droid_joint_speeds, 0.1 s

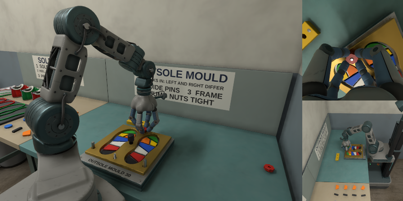R joints -55 74 16 112 0 52 155, 490 28 63, 0 0 -100, -99 -12 0, 26, tips 0 -22 156, 20 0 156, 0 23 157, -25 0 157. Torso joints 516. Base. Camera -138 -315 450, 84 42 -34, 44 -90 0

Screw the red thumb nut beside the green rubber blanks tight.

[0.00, 0.00, 0.00, 0.00, 0.00, 0.00, 0.00, 0.81, 0.000, -0.023, 0.003, 0.024, 0.000, 0.002, 0.000, 0.024, 0.002, -0.023, 0.000, 0.001, 0.000, 0.000, 0.000, 0.00]
